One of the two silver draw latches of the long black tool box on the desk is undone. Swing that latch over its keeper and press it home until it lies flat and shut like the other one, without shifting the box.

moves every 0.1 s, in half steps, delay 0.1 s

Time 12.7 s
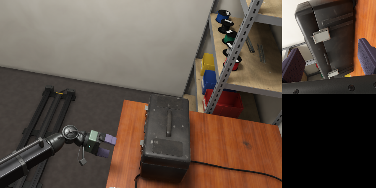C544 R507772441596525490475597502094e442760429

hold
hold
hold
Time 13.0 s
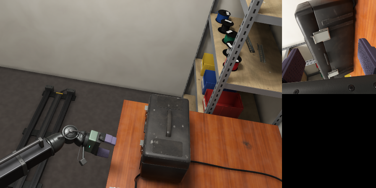C544 R507772441596525490475597502094e442760429

done
